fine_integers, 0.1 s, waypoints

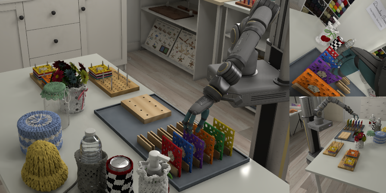R 449 441 130, 20 6 -98, 93 29 21, 19, tips 13 24 105, 18 56 106, 4 55 106. Base. Camera 910 1499 828, -24 -86 -45, -97 26 1
44945,44053,13034,17841,24214,2538,1922,1284,2375,10475,1769,5576,10576,351,5538,10561,0,0,0

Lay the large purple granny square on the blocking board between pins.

44777,44233,10672,17842,24210,2528,661,1284,2966,10473,1769,4892,10574,351,4952,10561,6,-16,0
